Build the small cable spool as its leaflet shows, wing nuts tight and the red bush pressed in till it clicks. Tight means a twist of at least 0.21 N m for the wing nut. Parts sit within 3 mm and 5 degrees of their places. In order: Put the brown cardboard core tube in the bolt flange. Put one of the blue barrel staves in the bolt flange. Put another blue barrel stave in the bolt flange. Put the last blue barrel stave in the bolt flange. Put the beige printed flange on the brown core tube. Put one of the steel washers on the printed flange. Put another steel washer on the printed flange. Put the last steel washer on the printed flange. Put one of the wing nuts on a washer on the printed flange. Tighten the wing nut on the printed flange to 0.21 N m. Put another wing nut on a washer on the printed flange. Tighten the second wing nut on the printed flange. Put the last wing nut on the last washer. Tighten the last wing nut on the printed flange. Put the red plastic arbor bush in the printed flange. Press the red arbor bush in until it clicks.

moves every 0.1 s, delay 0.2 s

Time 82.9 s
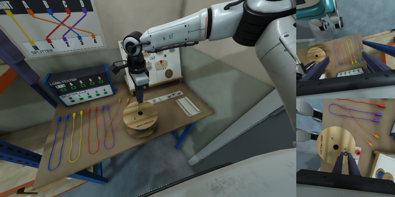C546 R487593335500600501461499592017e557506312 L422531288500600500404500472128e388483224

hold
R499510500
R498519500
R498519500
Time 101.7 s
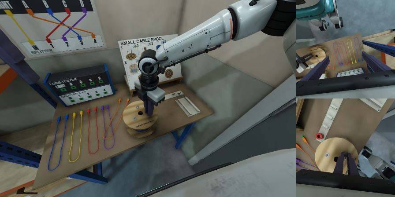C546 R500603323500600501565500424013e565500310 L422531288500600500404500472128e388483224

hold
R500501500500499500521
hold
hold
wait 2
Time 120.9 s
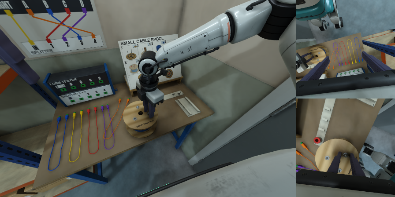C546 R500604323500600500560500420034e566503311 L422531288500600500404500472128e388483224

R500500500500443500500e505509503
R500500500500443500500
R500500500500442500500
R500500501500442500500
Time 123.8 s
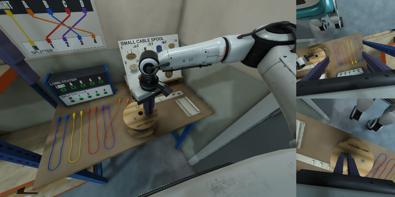C546 R500603323500600500419500442013e573521316 L422531288500600500404500472128e388483224

R500501500500552500500
R500501500500557500500
R500501500500558500500
R500501500500558500500e498494499
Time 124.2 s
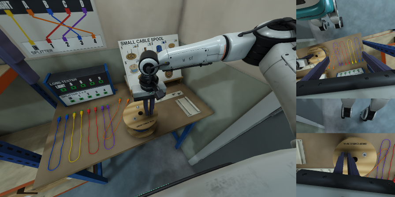C546 R500603323500600500400500497013e573519316 L422531288500600500404500472128e388483224

R500501500500557500500
R500501500500557500500
R500501500500558500500e499492498
R500501500500558500500
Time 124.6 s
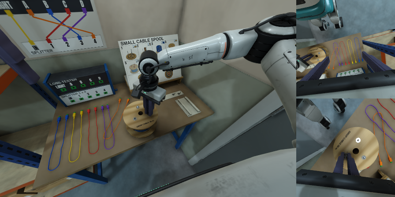C546 R500603323500600500434500575013e572517315 L422531288500600500404500472128e388483224

R500501500500558500500
R500501500501558500500
R500501500501557500500e496491498
R500501500500557500500
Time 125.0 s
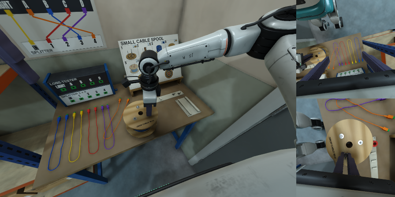C546 R500603323500600500517500598013e571514314 L422531288500600500404500472128e388483224

R500501500500558500500
R500501500500558500500e496492498
R500501500500558500500
R500501500500558500500e495490497
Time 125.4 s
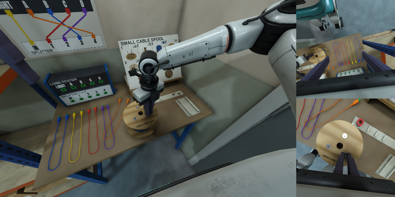C546 R500603323500600500587500549013e570510313 L422531288500600500404500472128e388483224

R500501500500557500500
R500501500500557500500
R500501500500553500500e494489496
R500501500500545500500
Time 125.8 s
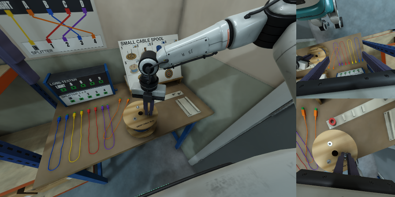C546 R500603323500600500593500464013e568506312 L422531288500600500404500472128e388483224

R500501500500531500500
R500501500500514500500
hold
hold
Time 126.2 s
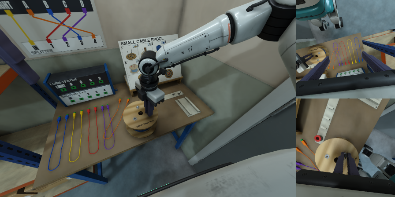C546 R500603323500600500558500419013e566503311 L422531288500600500404500472128e388483224

R500501500500499500521
hold
hold
hold
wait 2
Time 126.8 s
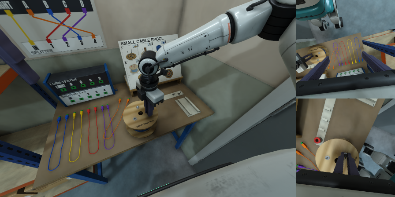C546 R500604323500600500558500418027e566503311 L422531288500600500404500472128e388483224

R500500500500496500500
R500500500500476500500
R500500500500456500500
R500500500500447500500
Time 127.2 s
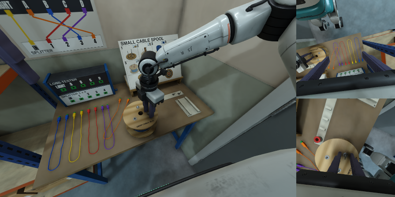C546 R500604323500600500570500429034e567504311 L422531288500600500404500472128e388483224

R500500500500445500500
R499500500500445500500e504507502
R500500500500445500500
R500499500500445500500
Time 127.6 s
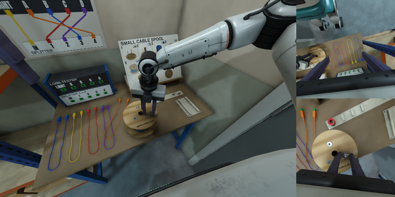C546 R500604323500600500600500503034e569509313 L422531288500600500404500472128e388483224

R500500500500445500500
R500500500500445500500e503506502
R500500500500445500500
R499500500500445500500
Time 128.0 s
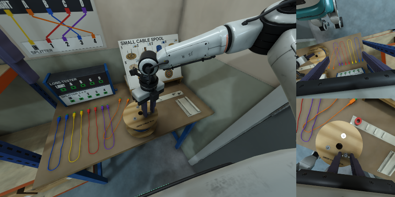C546 R500603323501600500564499577034e570512314 L422531288500600500404500472128e388483224

R500500500500446500500
R500500500500453500500e502505501
R500500500500463500466
R500500500500479500500
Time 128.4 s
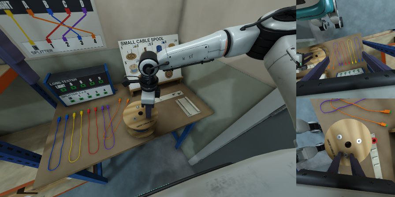C546 R500604323500600501490499599034e572515315 L422531288500600500404500472128e388483224

hold
hold
hold
hold
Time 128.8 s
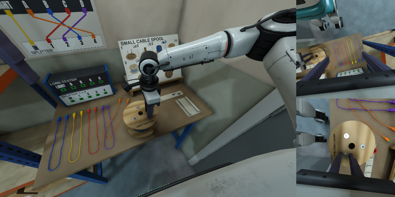C546 R500603323500600501472499596012e572516315 L422531288500600500404500472128e388483224

R500500500500504500500
R500502500500524500500
R500504500500546500500e497495499
R500505500500555500500e496493499
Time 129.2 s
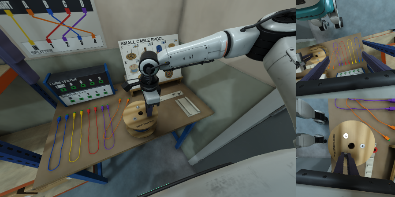C546 R500604323500600501487499599012e572516315 L422531288500600500404500472128e388483224

R500506500499557500500e497494499
R500506500499557501500e497496499
R500507500500558500500e497496499
R500507500500558500500e495495499
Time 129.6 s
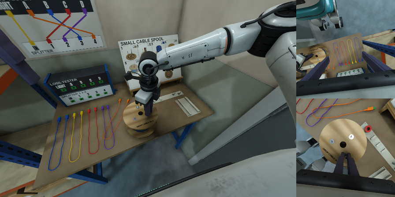C546 R500604323500600500566500575012e571512314 L422531288500600500404500472128e388483224

R500508499500557500500e495493498
R500509499500557500500e494493498
R500509499499558500500e494494499
R500510499499558501500
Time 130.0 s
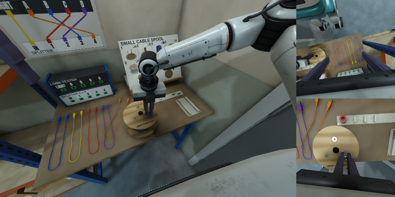C546 R500604323500600501600500498012e569508313 L422531288500600500404500472128e388483224

R499510499500556501500
R499510499499544500500
R499511499499529500500
R499511499499516501500
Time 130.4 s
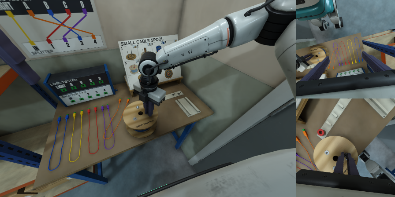C546 R500604324500600501570500429012e567505312 L422531288500600500404500472128e388483224

hold
hold
R499506499499501500512
R499502499
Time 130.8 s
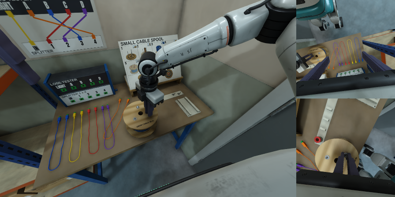C546 R500604324500600501560500420012e567505312 L422531288500600500404500472128e388483224

R499501499
hold
R499501500500501501500
R500500500
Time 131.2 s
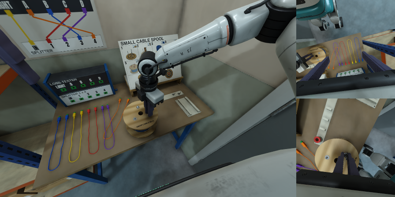C546 R500604323501600500560500420024e567504312 L422531288500600500404500472128e388483224

hold
hold
hold
R504491506500496500500
R511483514500491500514
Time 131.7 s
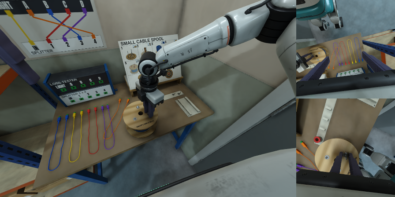C546 R500604323500600500560500420024e567504311 L422531288500600500404500472128e388483224

R520487526500484500500
R528496536500478500500
R532501541500475500500
R532501542500474500500
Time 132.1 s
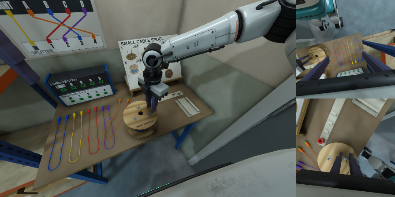C546 R507599331500600501573500432024e575506311 L422531288500600500404500472128e388483224

R532500541500474499500
R532500541500474499500e510510500
R532500541501473500500e507510501
R532500541501473500500e505512502
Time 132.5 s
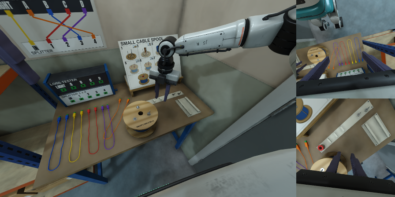C546 R521599350500600500594500465038e582512311 L422531288500600500404500472128e388483224

R532501542501474500500e501512503
R531504541501474500500
R529512539501475499500
R527521535501477499500
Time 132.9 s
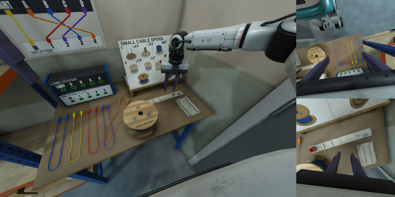C546 R535599368500600500600501505038e583518313 L422531288500600500404500472128e388483224

R520534527501483500500
R513542518501489500500
R506539510501494500500
R501529504
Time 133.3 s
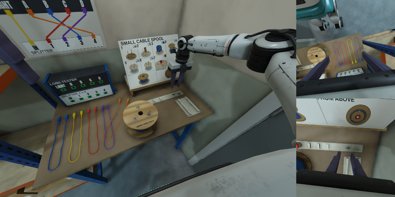C546 R546611382500600499594500534038e577529316 L422531288500600500404500472128e388483224

R499515501
hold
hold
hold
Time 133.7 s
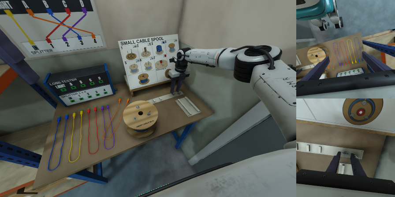C546 R547621383500600500593500537038e576534317 L422531288500600500404500472128e388483224

R500507500500499500500
R499512499500498500500
R499513499
R500511500
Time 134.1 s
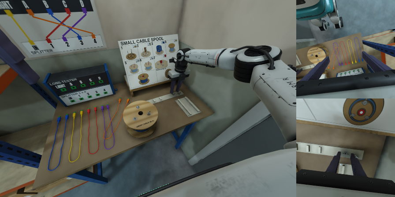C546 R547623383500600500592500538038e576535317 L422531288500600500404500472128e388483224

R502510500500500499500
R502508501
hold
hold
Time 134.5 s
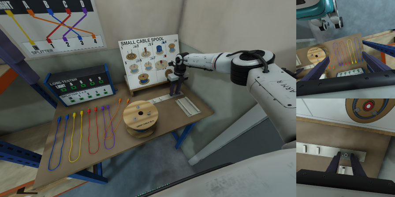C546 R547627383500600500592500539038e574537317 L422531288500600500404500472128e388483224

R499499500500500500478
hold
R500500500
hold
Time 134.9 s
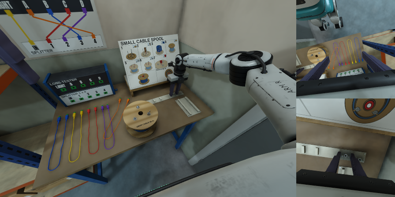C546 R547627383500600500592500539035e574537317 L422531288500600500404500472128e388483224

hold
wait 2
R499486499500499500500
R498471497500498500500
R493460492500493500500
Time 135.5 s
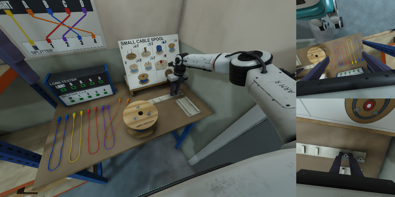C546 R546625383501600500592499539027e575536317 L422531288500600500404500472128e388483224

R486457485500487500500
R478463477500479500500
R471472469499473500500e508477494
R467482464499469500500
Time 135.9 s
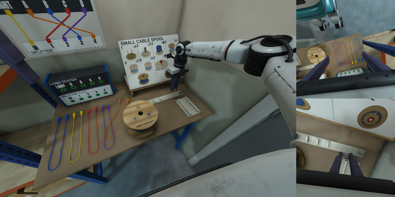C546 R540608377500600501582499557027e581525314 L422531288500600500404500472128e388483224

R465489462499466500500
R464493462499465500500
R463494461499466500500
R463494461499466500500
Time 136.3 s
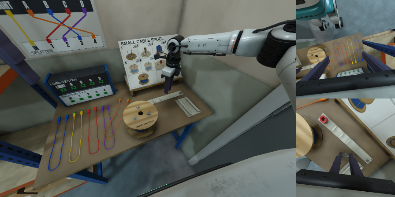C546 R525602360500600502544498590027e582519313 L422531288500600500404500472128e388483224

R463493461499466500500
R463493462499466500500e483492502
R464493462499466500500e481491502
R464493461499466500500
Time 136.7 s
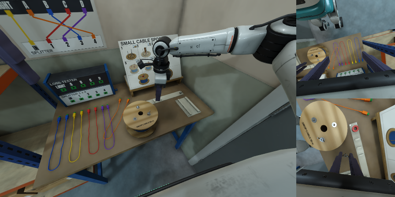C546 R509599343500600501492499600027e576516314 L422531288500600500404500472128e388483224

R464493462499466500500
R464494462500466500500
R465494463500467500500
R471495470499473500500
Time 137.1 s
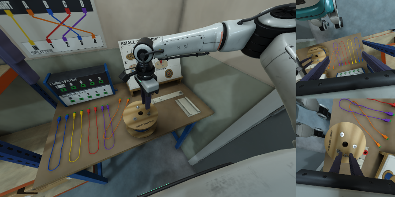C546 R493596326500600501443499582027e566514315 L422531288500600500404500472128e388483224

R480496478499481500500
R490498489500490501500
R497500497
hold
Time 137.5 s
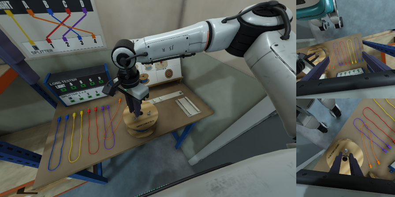C546 R484594316500600501420499561027e558514315 L422531288500600500404500472128e388483224

R500500500499500500500
hold
hold
R499509500
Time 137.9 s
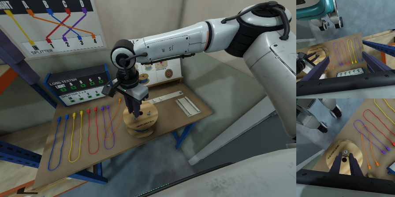C546 R483594316500600500420499560027e558514315 L422531288500600500404500472128e388483224

R499518499
R499517499501500500500e496504501
R499512499e497501500
R500509500
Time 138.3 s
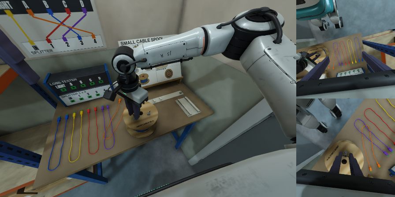C546 R483599316500600501420499560027e556516316 L422531288500600500404500472128e388483224

R500509500
hold
R500502500
hold
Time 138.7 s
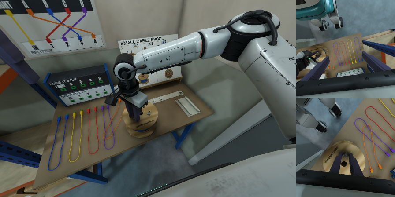C546 R483602316500600501420499560027e556517316 L422531288500600500404500472128e388483224

hold
R500501500499524500500
R501501500499547500500
R501501500500555500500
R501501500500555500500e496490497
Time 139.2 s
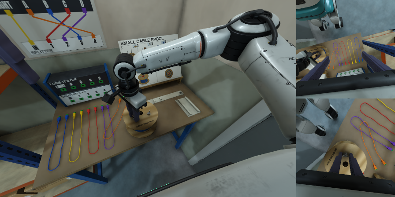C546 R483602316500600501446499584027e556516316 L422531288500600500404500472128e388483224

R501501500500555500500
R501501500500556500500
R501501500500556500500
R501501500500555500500e496489496
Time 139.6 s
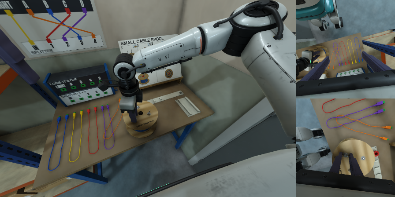C546 R483602316500600501528499596027e554512315 L422531288500600500404500472128e388483224

R500501500500555500500
R500501500500555500500
R500501500500555501500
R500501500500555501500
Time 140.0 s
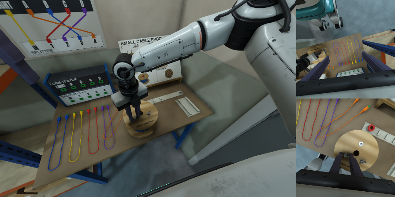C546 R483602316500600500590499543027e553508313 L422531288500600500404500472128e388483224

R500501500500556500500e494486493
R500501500500554500500
R500501500500547500500
R500501500500537500500
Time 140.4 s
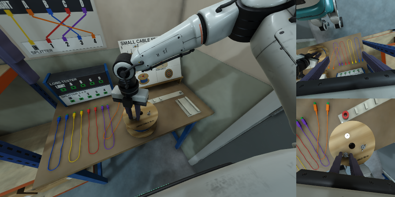C546 R483602316500600500592500461027e550502311 L422531288500600500404500472128e388483224

R500501500500521500500
R500501500500507500500
hold
hold
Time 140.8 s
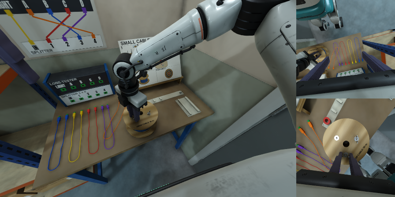C546 R483602316500600500573500431027e549500309 L422531288500600500404500472128e388483224

R500501500500499500510
R500501500500499500507
hold
hold
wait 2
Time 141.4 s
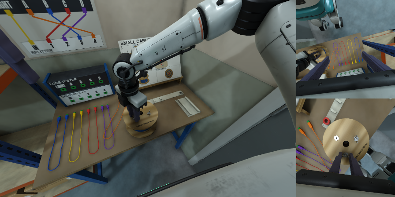C546 R483603316500600500573500431034e549500309 L422531288500600500404500472128e388483224

R500499500500487500500
R500499500500463500500
R500500500500447500500
R500501500500443500500
